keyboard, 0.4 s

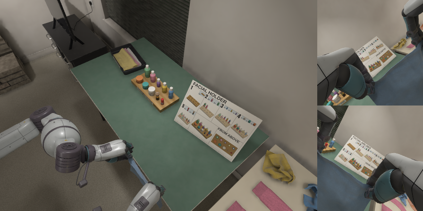R -22 796 170, 26 93 27, 63 -38 68, 0, tips 22 50 154, 30 67 155, 6 61 154. L -141 797 326, 34 93 18, -82 38 -42, 0, tips 19 -48 154, 26 -63 155, 6 -61 155. Base. Camera 1054, -1 80 60, 100 1 0

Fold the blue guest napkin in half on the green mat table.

R> d18 f44 w15 L> d19 f43 w14
